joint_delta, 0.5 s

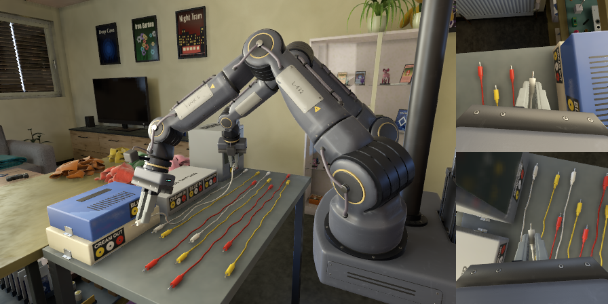R joints -41 59 -53 86 -1 46 79, 560 -220 861, 13 -39 -91, -95 -31 0, 11. L joints -33 57 -55 86 0 46 77, 554 300 861, 7 40 -91, 98 -18 0, 11. Torso joints 467. Base. Camera 66 745 1180, 46 -85 -24, -88 -47 -2

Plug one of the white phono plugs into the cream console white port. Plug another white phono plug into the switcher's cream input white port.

R416473544534461469431490 L507403536583428395322489 B500500500
